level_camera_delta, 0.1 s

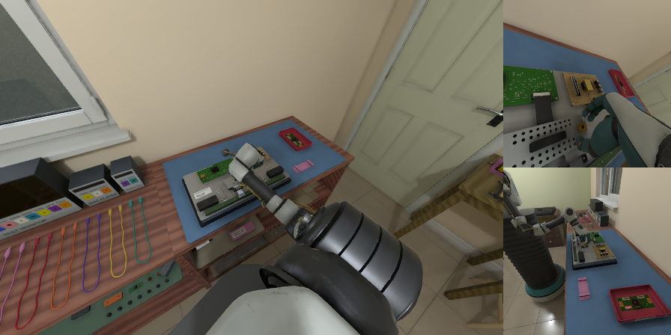R 2 613 568, 0 100 0, 25 0 97, 36, tips 15 21 124, 24 73 125, 6 72 125, -9 40 63, -22 39 58. Base. Head -46 46. Camera 713, 0 72 69, 100 0 0

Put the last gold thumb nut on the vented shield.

R472484499500489500500t500500500m500500500r500500502l500501500 B500500500
